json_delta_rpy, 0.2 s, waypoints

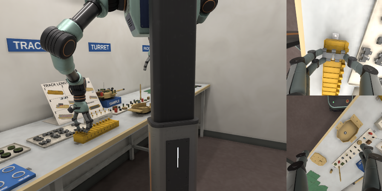R 608 -126 338, 0 0 -100, 0 100 0, 126, tips 0 -75 146, 12 74 147, -12 74 147. L 166 398 69, -2 -1 -100, 65 76 -2, 46, tips 0 32 145, 12 -36 147, -12 -28 146. Base. Camera -902 309 441, 96 -22 -20, -23 -97 -3

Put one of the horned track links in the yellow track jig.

{"right": {"position": {"x": -0.2, "y": 0.0, "z": 0.2}, "rotation": {"roll": 0.1, "pitch": -0.1, "yaw": 0.0}}, "left": {"position": {"x": -0.2, "y": 0.7, "z": -1.5}, "rotation": {"roll": 0.6, "pitch": 0.5, "yaw": -0.5}, "grip": 0.25, "thumb": {"thumb_x": 0.0, "thumb_y": -9.9, "thumb_z": -1.9}, "index": {"index_x": 0.0, "index_y": 15.7, "index_z": -2.5}, "middle": {"middle_x": 0.0, "middle_y": 1.2, "middle_z": -0.3}}, "base": {"forward": 0.0, "left": -0.1, "turn_left": 0.0}}
